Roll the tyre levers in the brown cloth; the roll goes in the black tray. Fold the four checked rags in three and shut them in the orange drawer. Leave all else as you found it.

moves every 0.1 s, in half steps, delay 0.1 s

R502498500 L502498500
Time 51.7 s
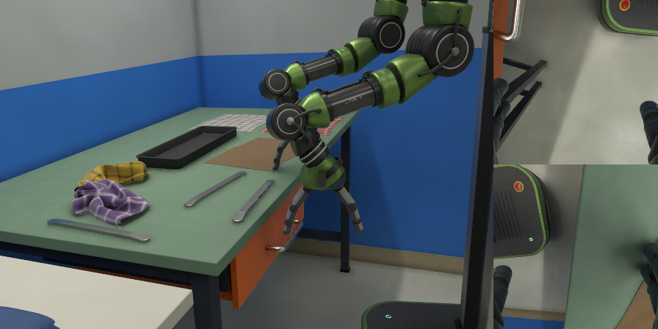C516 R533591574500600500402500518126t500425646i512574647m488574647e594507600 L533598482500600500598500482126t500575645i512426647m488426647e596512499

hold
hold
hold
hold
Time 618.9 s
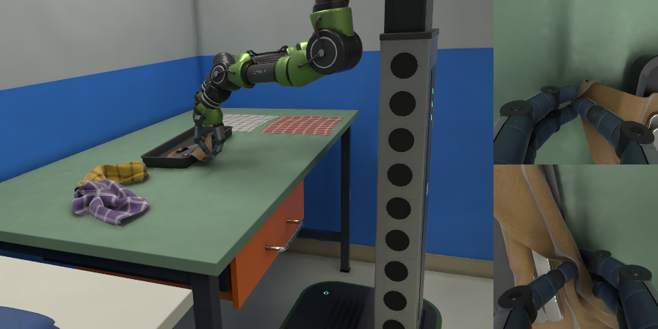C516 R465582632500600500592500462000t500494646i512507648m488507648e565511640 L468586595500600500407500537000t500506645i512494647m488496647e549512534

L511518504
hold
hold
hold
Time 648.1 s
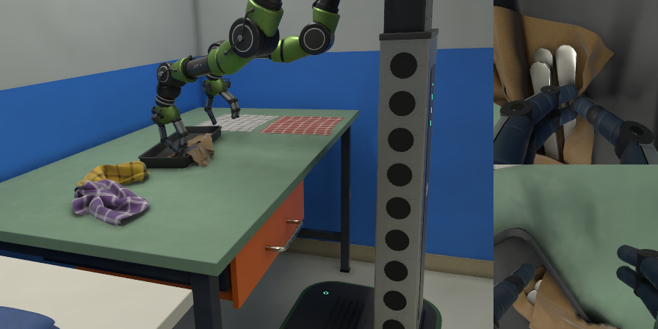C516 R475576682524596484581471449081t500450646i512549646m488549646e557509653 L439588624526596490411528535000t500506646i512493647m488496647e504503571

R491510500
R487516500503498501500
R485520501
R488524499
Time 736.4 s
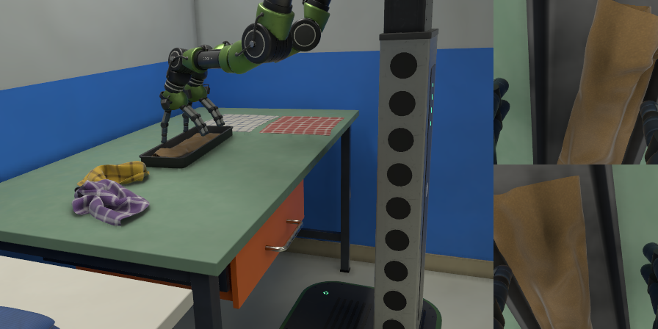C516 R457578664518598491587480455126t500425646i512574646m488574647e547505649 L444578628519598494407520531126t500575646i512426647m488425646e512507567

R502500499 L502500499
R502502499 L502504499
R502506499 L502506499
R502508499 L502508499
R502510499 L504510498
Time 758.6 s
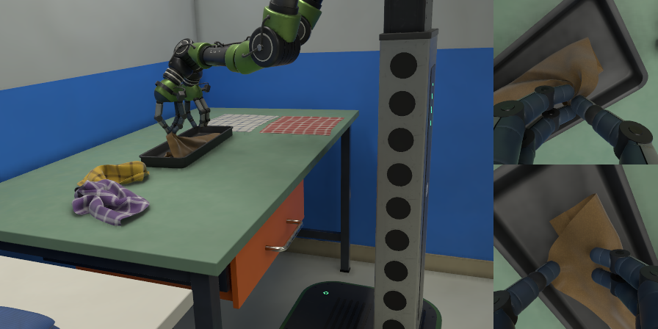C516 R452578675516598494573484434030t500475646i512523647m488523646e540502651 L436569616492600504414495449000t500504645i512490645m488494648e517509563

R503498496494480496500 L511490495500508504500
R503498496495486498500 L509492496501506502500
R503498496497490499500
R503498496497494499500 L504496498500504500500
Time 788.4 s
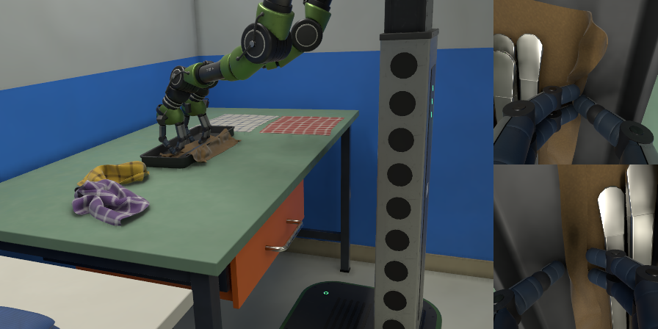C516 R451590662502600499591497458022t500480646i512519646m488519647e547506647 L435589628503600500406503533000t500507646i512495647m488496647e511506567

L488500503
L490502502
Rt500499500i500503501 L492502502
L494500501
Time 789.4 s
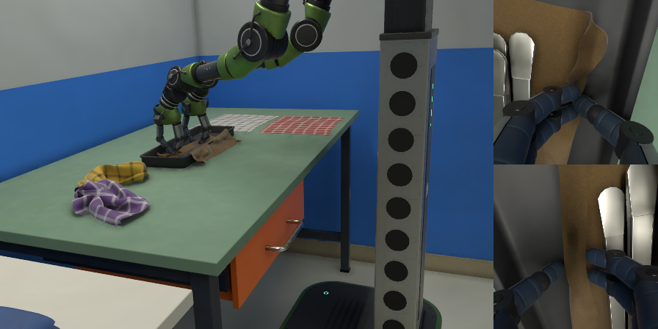C516 R451590662503600499591497458022t500480645i512518646m488519647e547506647 L433589628503600500406503533000t500507646i512495647m488496647e510506568

R502488499
R502490499t500501500i500502501
hold
Ri500498500
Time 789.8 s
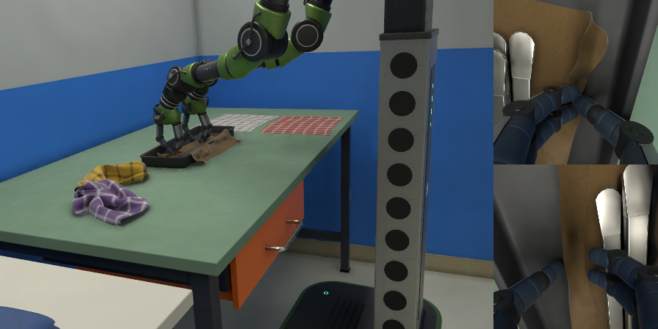C516 R451588662503600499591497458024t500480645i512522647m488519647e548506647 L433589628503600500406503533000t500507646i512495647m488496647e510506568

Ri500497499
hold
hold
R504498498497500495500t500505500i500494500m500494500
R505496497495500489500
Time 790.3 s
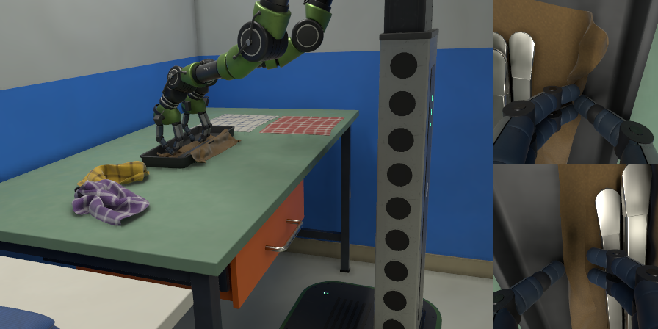C516 R451588662503600499591497458021t500480645i512519647m488519647e548506647 L433589628503600500406503533000t500507646i512495647m488496647e510506568

R508496498492500484500t500505500i500495500m500494500
R508496498491500482500t500501500i500498500m500498500
R510496498491500480500t500505498i500496498m500496498
R507496497491500482500t500503500i500497500m500498500
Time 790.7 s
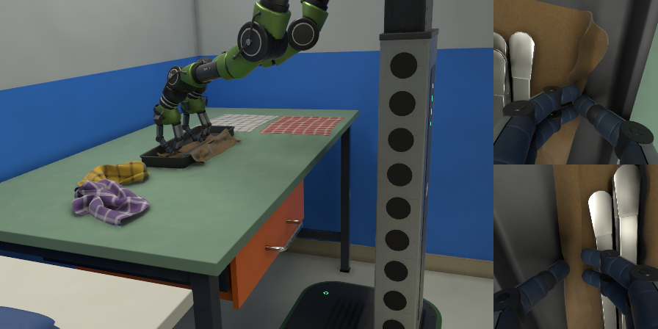C516 R453588661511599495590488458011t500485645i512514647m488513647e545505648 L433589628503600500406503533000t500507646i512495647m488496647e510506568

R505496497494500487500t500505499i500496499m500496499
R504496498497500493500t500508497i500493498m500493498
Rt500499500i500500501m500500501
Rt500497502i500502501m500502501
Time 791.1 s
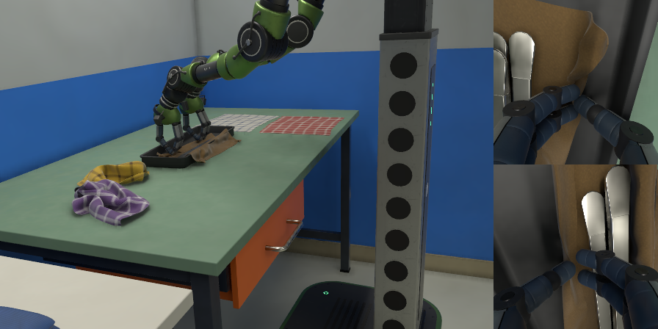C516 R453587661518598492589480458000t500493643i512508645m488507645e541503648 L433589628503600500406503533000t500507646i512495647m488496647e510506568

hold
Rt500498501
Rm500501500
hold
R502500499
R502502499
R502506499
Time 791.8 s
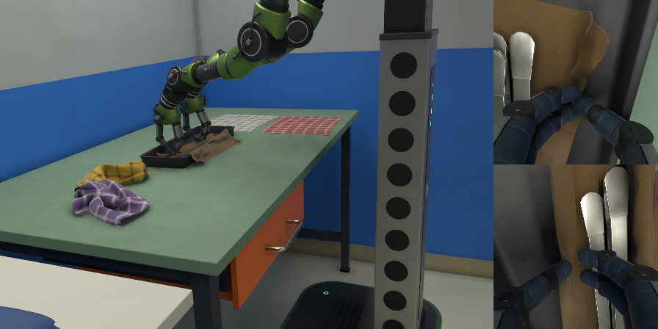C516 R453587661518598491589480458006t500488645i512511647m488511647e541502649 L433589628503600500406503533000t500507646i512495647m488496647e510506568

R502506499
R502506499
R502506499
R502506499
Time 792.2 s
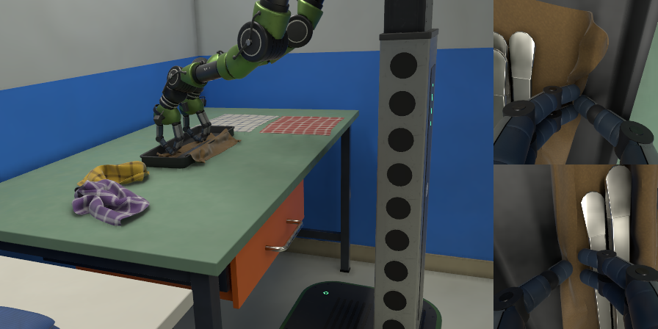C516 R453589661519598491589480458006t500488645i512511647m488511647e540502649 L433589628503600500406503533000t500507646i512495647m488496647e510506568

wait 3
Rt500499501
R502502499501500502500
R504504498503500505500
R505506497503500507500t500498501
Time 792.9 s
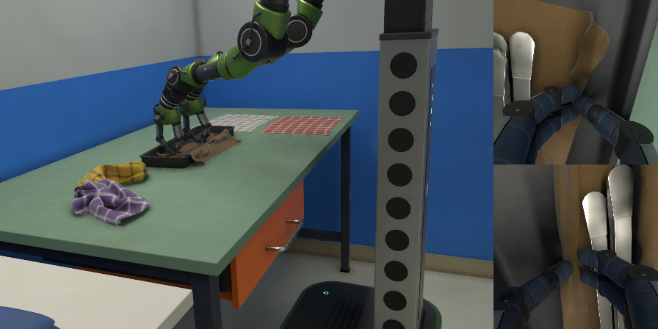C516 R453589661518598492589480458005t500489645i512511647m488511647e540502648 L433589628503600500406503533000t500507646i512495647m488496647e510506568

R508506498504500509500
R508504498504500509500
hold
hold
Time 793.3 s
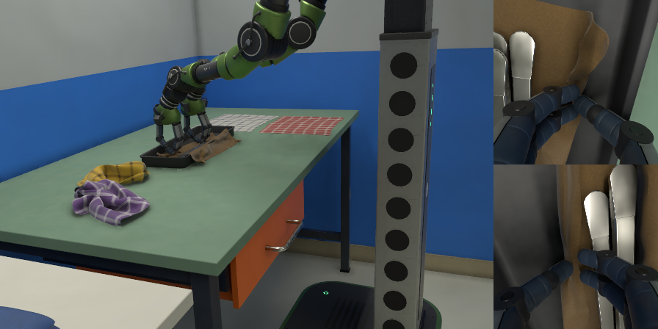C516 R453589661513599494590485458005t500489645i512510646m488511647e543504648 L433589628503600500406503533000t500507646i512495647m488496647e510506568

R504506500t500498501
Rt500497501
hold
Ri500501501
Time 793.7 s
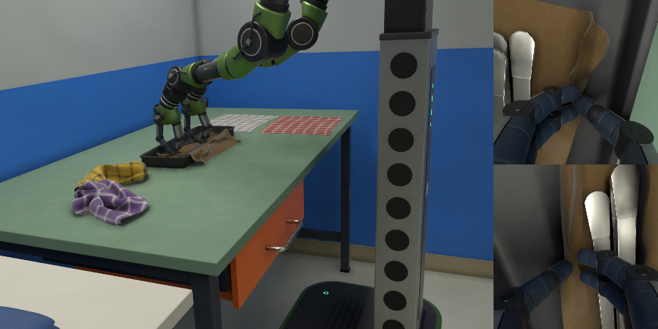C516 R453590661512599494590487458005t500488645i512510646m488511647e544504648 L433589628503600500406503533000t500507646i512495647m488496647e510505568

Ri500502501
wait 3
Rt500488501i500511501m500508500
R503504501501500502500t500487500i500513500
R500504500502500504500t500487500i500514500m500508500
R500506500504500505500t500490501i500514502m500507501
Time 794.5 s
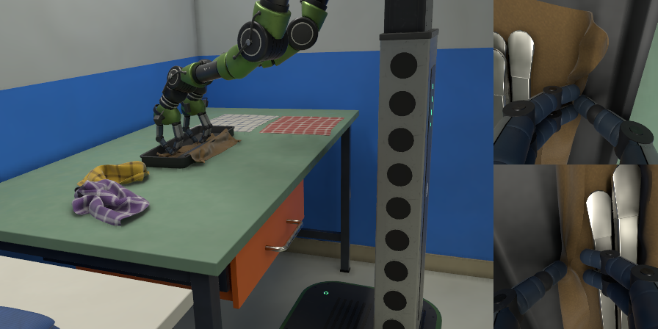C516 R453590661511599494590487458016t500481645i512514645m488515646e544504648 L433589628503600500406503533000t500507646i512495647m488496647e510505568

R498506501504500505500t500495500i500512502m500506501
R501506502504502505500t500498501i500511503m500505501
R501506502502502504500t500500501
Rt500502501
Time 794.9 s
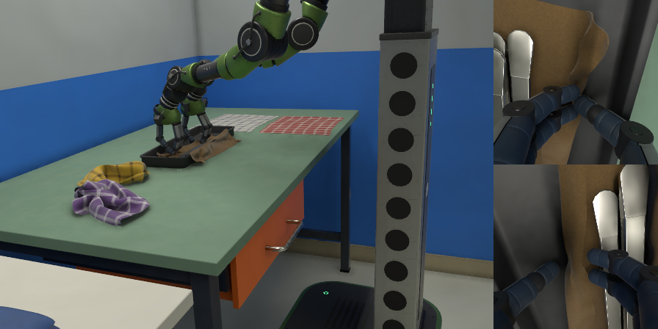C516 R452589662508600497590491457028t500475646i512520645m488520646e544504647 L433589628503600500406503533000t500507646i512495647m488496647e510506568

Rt500503500
Rt500503500i500507503m500499500
Rt500503500i500506503m500498500
Ri500505503
hold
Rm500499500
Ri500505503
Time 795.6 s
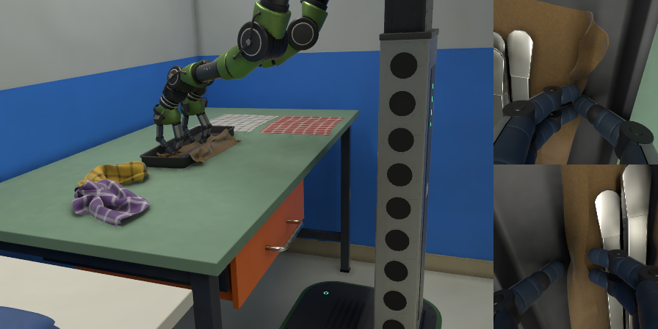C516 R451590662508600497590491457024t500479646i512520647m488520647e544504647 L433589628503600500406503533000t500507646i512495647m488496647e510506568

Rt500501499i500505502
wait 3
Rt500499500
R502498499i500506501
R504496498
R504494500
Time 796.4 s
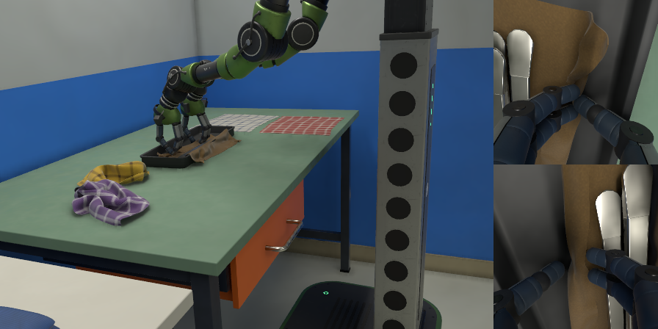C516 R451590662508600497590492457022t500480645i512519647m488519647e545504647 L433589628503600500406503533000t500507646i512495647m488496647e510506568

R504492500i500505501
R504490500
hold
R502494499i500503500
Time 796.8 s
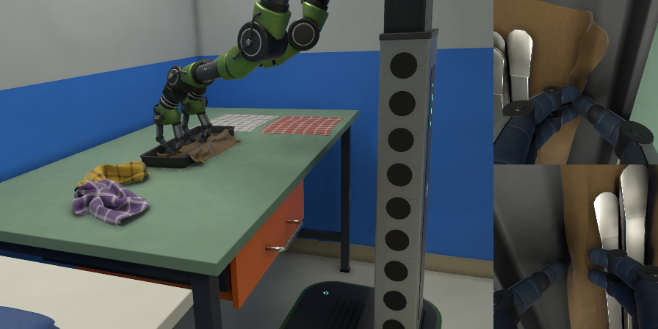C516 R452589662508600497590491457023t500480645i512521647m488519647e545505647 L433589628503600500406503533000t500507646i512495647m488496647e510506568

Ri500501500
hold
Ri500498499
Ri500497499m500499500
Rt500504500i500493499m500495500
R504498498498498496500
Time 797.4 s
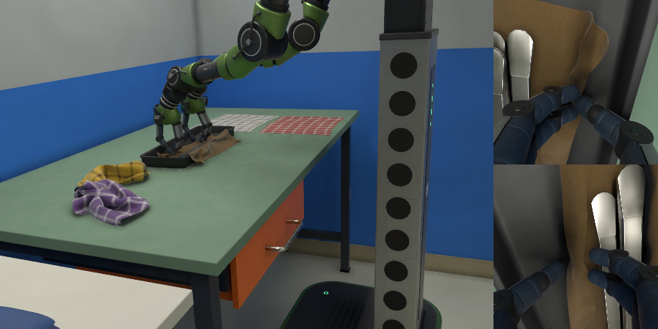C516 R452588662508600497590491457023t500480645i512521647m488519647e546505647 L433589628503600500406503533000t500507646i512495647m488496647e510506568

R505498497497498493500t500504500i500495500m500495500
R507498497496496491500t500504500i500495500m500495500
R507498497496498491500t500504500i500495500m500495500
R508498498496498491500t500504500i500495500
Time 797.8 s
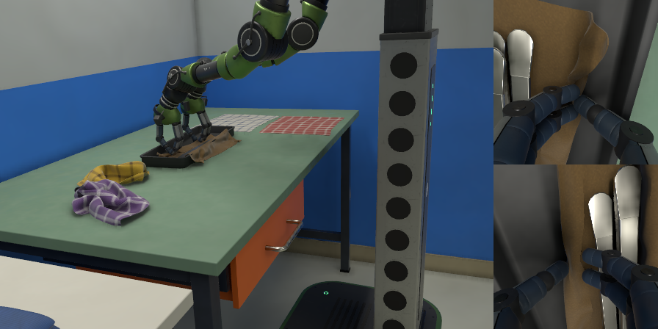C516 R453588661511599495590488459011t500485645i512514647m488512647e544504648 L433589628503600500406503533000t500507646i512495647m488496647e510506568

R508500498t500501500i500499500m500499500
R506500499498498496500t500504499i500496499m500496499
Rt500502500i500498500m500499500
R502498499t500504499i500496499m500496499
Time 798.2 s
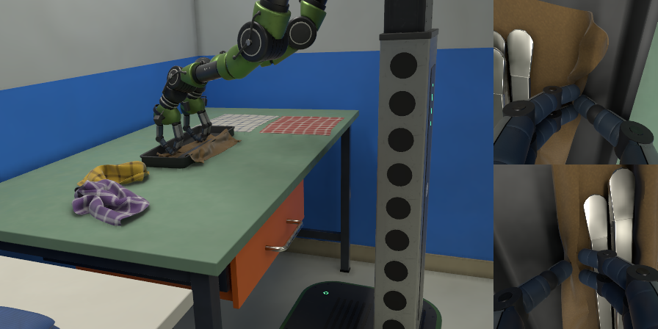C516 R454588661515599494590484460004t500489645i512510646m488509646e543504648 L433589628503600500406503533000t500507646i512495647m488496647e510506568

Rt500499501i500501500m500501500
Rt500499501i500501500
Rt500499501i500501501
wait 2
R502502499
R502504499
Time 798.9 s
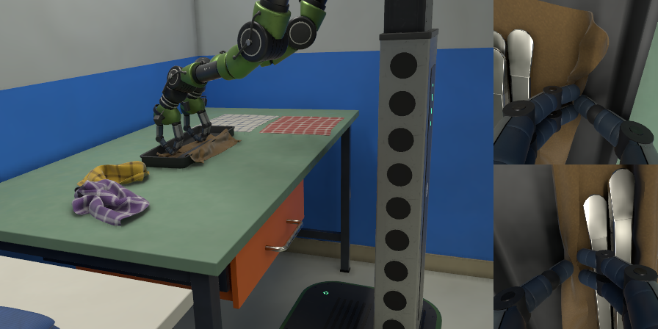C516 R454588661515599494590484460003t500489646i512510647m488509646e543504648 L433589628503600500406503533000t500507646i512495647m488496647e510506568

R502506499
R502506499
R500506500
R500506500
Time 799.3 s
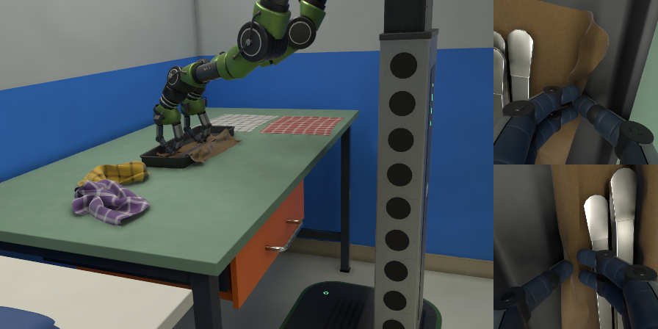C516 R454589661515599494590484460003t500489646i512510647m488509646e543503648 L433589628503600500406503533000t500507646i512495647m488496647e510506568

hold
hold
R504502498
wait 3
R504504498
Rt500498501
R504506498
hold
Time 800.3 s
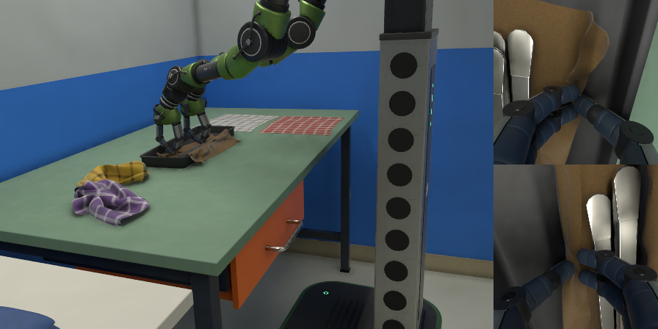C516 R453590661515599494590484460002t500491645i512510647m488509646e542503648 L433589628503600500406503533000t500507646i512495647m488496647e510506568

hold
Rt500497501
hold
Rt500496501
Rt500496502
hold
Rt500496502
Rt500494502i500501499m500501500
R504504500500500500500t500485502i500508500m500509500
R500506500501500502500t500483502
R496506502500500504500t500483502i500507500
R496508502501500506500t500486502i500506501
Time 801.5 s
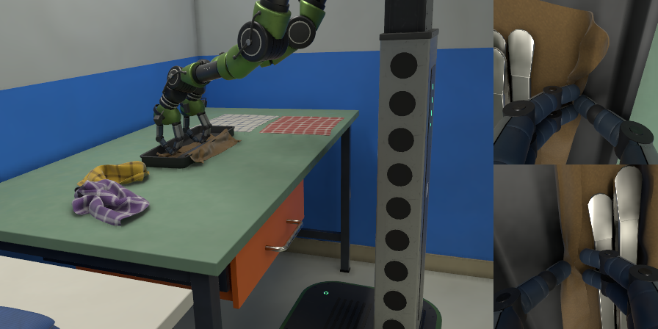C516 R453590661514599494590485460012t500485645i512514646m488515646e542503648 L433589628503600500406503533000t500507646i512495647m488496647e510505568

R495506503i500505501m500503501
R495506503503500505500i500505501m500503501
R495506503t500489503i500505501
hold
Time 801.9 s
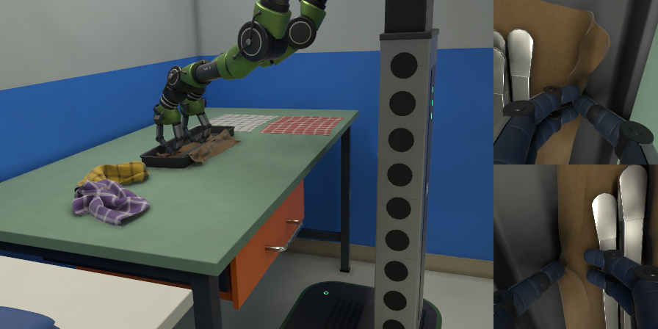C516 R452590662511599494591488460020t500480645i512517646m488518647e543503648 L433589628503600500406503533000t500507646i512495647m488496647e509505568

Rt500490503i500504501
Rt500491503m500499500
R503508501
hold
Ri500502501
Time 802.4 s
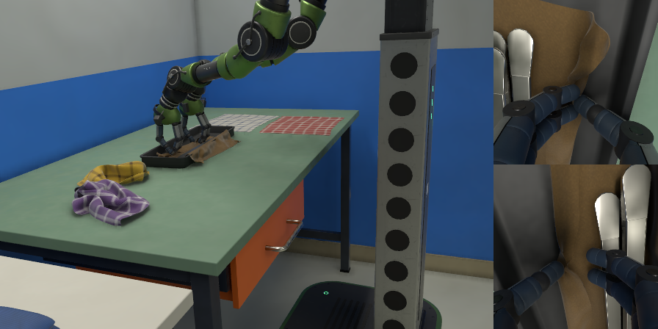C516 R451590662510599495591489460022t500480645i512519647m488518647e543503648 L433589628503600500406503533000t500507646i512495647m488496647e509505568

Rt500491503
Rt500492503
hold
Ri500501500
R500500500500500500500i500500501
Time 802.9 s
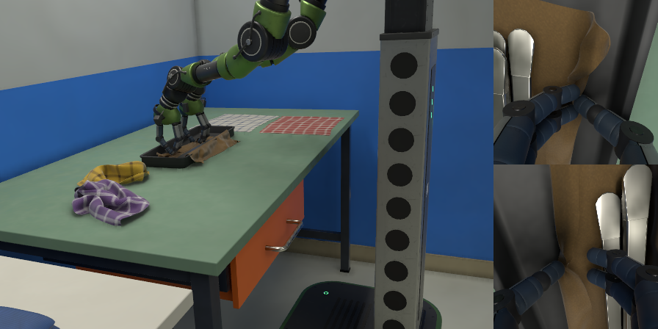C516 R451589662509599495591490460021t500480646i512520647m488518647e543503648 L433589628503600500406503533000t500507646i512495647m488496647e509505568

R502500499i500499500
R504500500
R504496500t500495501
R504492500t500497501
hold
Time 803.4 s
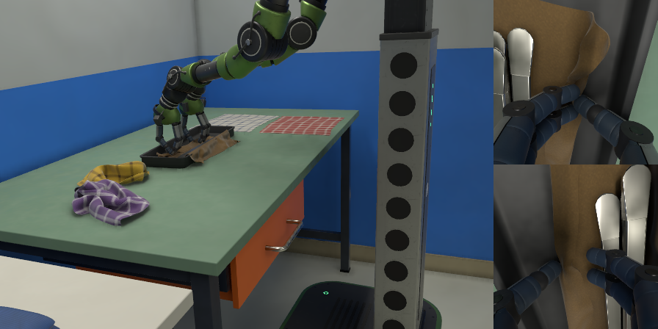C516 R451589662509599495591490460026t500476647i512519647m488518647e543504648 L433589628503600500406503533000t500507646i512495647m488496647e510506568

Rt500503499i500499500
Rt500506498
Rt500506498
hold
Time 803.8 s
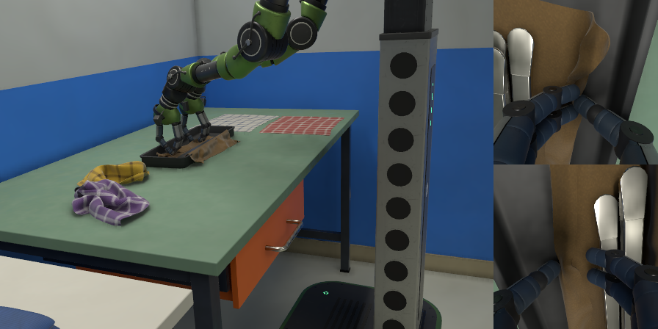C516 R451588662509599495591490460024t500477647i512518647m488518647e544504648 L433589628503600500406503533000t500507646i512495647m488496647e510506568

R502498499
hold
R502498499499500498500t500506500i500494500m500494500
R504498498498500496500
R505498497497500493500t500506500i500494500m500494500
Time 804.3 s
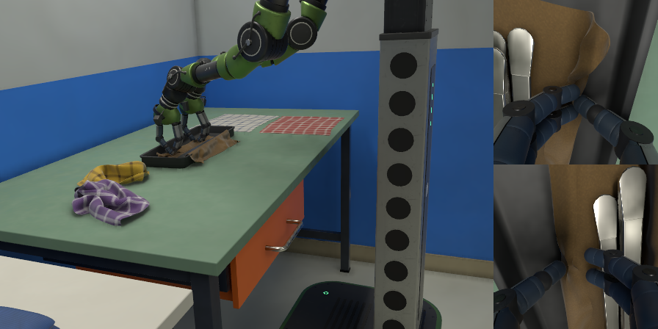C516 R451588662510599495591489460015t500483646i512516647m488516647e544504648 L433589628503600500406503533000t500507646i512495647m488496647e510506568

R507500497496500491500t500506500i500494500m500494500
R507500497498500490500t500506500i500494500m500494500
R508500498498502490500t500506500i500493500m500494500
R508498498498502492500t500506499i500493499m500494499
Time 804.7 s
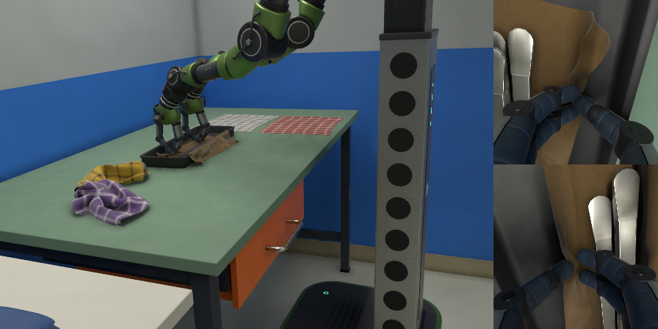C516 R452588662515599493590484460001t500490646i512509647m488509647e542503648 L433589628503600500406503533000t500507646i512495647m488496647e510506568

R506498499497500495500t500506499i500493499m500494499
Rt500506500i500494499m500494500
Rt500502499i500497499m500498499
R502500499500500500500t500509496i500491497m500492497
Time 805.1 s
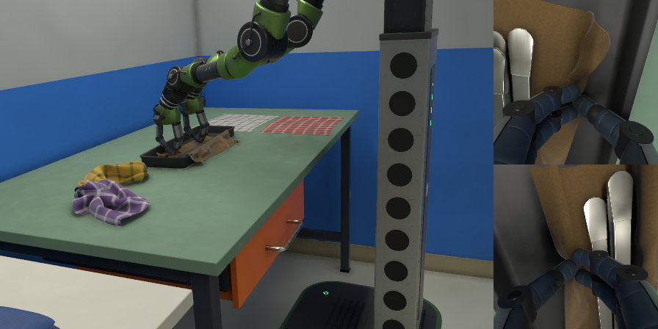C516 R453588662518598492589481460000t500493647i512505648m488506648e540502649 L433589628503600500406503533000t500507646i512495647m488496647e510506568

Rt500516492i500486494m500487494
Rt500518491i500484493m500485494
Rm500486493
hold
R502502499
R502506499
R502508499
R502510499
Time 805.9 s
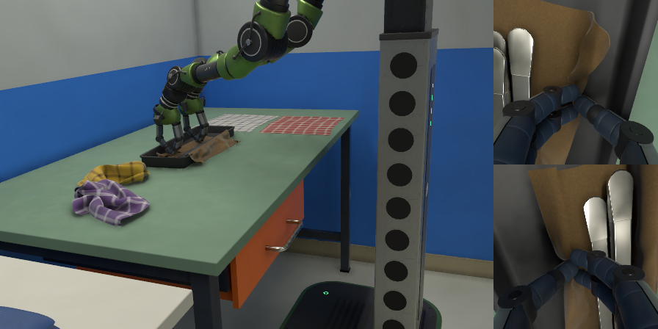C516 R453589662518598492589481460000t500494646i512503648m488505647e540502649 L433589628503600500406503533000t500507646i512495647m488496647e510506568

R504510498
R504512500
R502498499
Ri500487493
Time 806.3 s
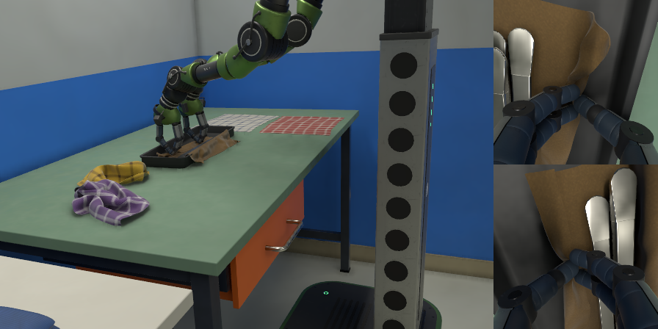C516 R453589662518598492589481460000t500494646i512502647m488505647e539502649 L433589628503600500406503533000t500507646i512495647m488496647e510505568

L502498499
hold
hold
hold
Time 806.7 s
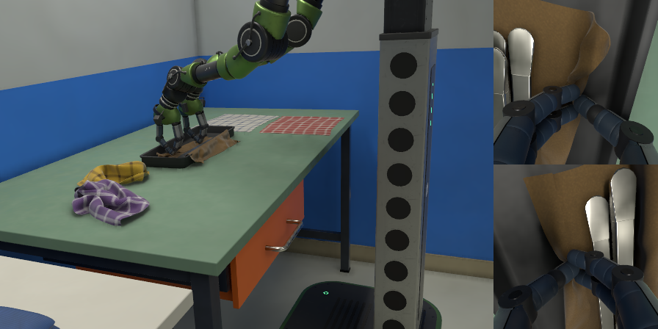C516 R453589662518598492589481460000t500495646i512500647m488505647e540502649 L433589628503600500406503533000t500507646i512495647m488496647e510506568

R504500500
R504502500
R504506500
R504508498
R505510497
L500500500
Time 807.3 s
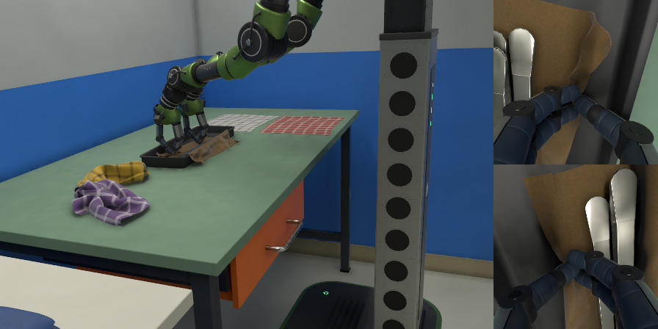C516 R453589662518598492589481460000t500495645i512501647m488505647e540502649 L433589628503600500406503533000t500507646i512495647m488496647e510506568

hold
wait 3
L504496498
L505494497
L511492495498500501500
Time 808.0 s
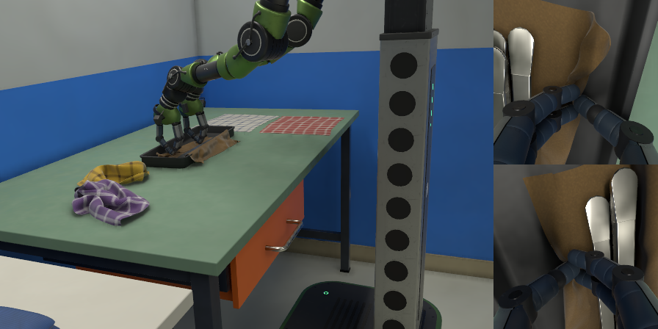C516 R453590662517598492590481460000t500495645i512501647m488505647e540502649 L433589628503600500406503533000t500507646i512495647m488496647e510505568

L514492493
L520494491
L523496492
L523498492
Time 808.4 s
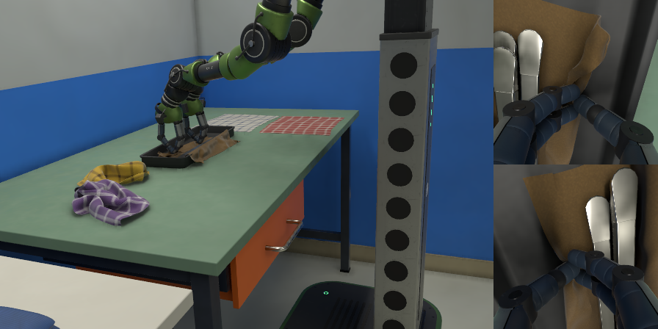C516 R453590662517598492590481460000t500495645i512501647m488505647e540502649 L436588627503600499406503533000t500507646i512495647m488496647e513507566

L521498492
L520500491
L516500492
hold
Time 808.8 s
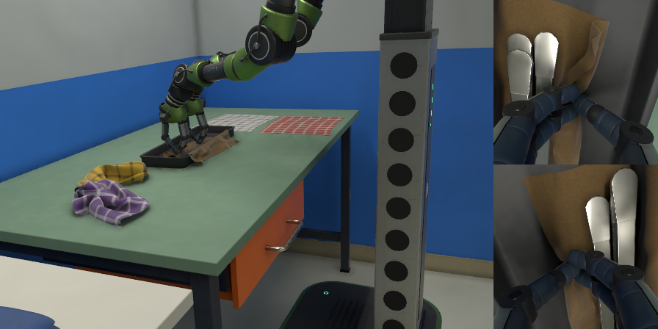C516 R453590661517598492590481460000t500495645i512501647m488505647e540502649 L439588626503600499406503533000t500507646i512495647m488496647e515508564

hold
hold
hold
hold
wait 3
